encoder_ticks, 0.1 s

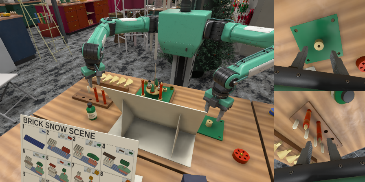R joints 97 21 -102 54 -89 98 -40, 758 -250 159, -9 -25 -96, 95 -32 0, 36. L joints 100 56 -111 97 94 -76 18, 603 357 79, 0 0 -100, 37 93 0, 54. Torso joints 523. Base. Camera 1243 337 606, -69 -44 -57, -52 85 -3
3152,2290,885,2665,1040,3160,1597,36,3183,2683,783,3149,3117,1181,2247,54,523,0,0,2048

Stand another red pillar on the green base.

3150,2304,885,2690,1032,3143,1571,36,3183,2682,783,3150,3117,1181,2248,54,523,0,0,2048
